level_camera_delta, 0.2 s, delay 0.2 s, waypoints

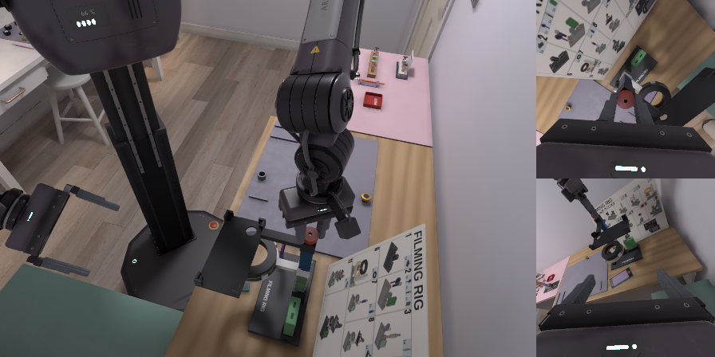R -290 541 324, 87 50 -7, -30 39 -87, 110. L 91 533 335, 3 100 1, -96 3 -27, 29. Base. Camera 833, 2 75 66, 100 -3 0

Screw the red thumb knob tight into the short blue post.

R500500500500500500500 L500499500501522500491 B500500500
